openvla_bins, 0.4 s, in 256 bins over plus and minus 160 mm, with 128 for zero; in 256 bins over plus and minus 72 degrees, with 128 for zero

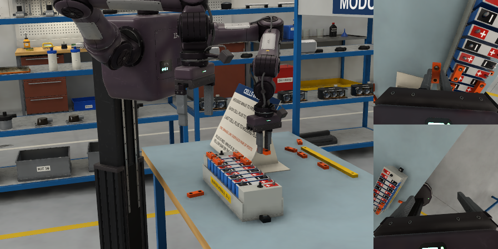R 23 -22 1212, 3 97 24, -52 22 -82, 110. L 261 83 1716, 2 96 28, -89 15 -43, 19. Base. Camera 638, -3 -97 -24

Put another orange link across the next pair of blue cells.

128 128 127 128 128 128 255 53 141 88 129 141 132 0 128 128 128
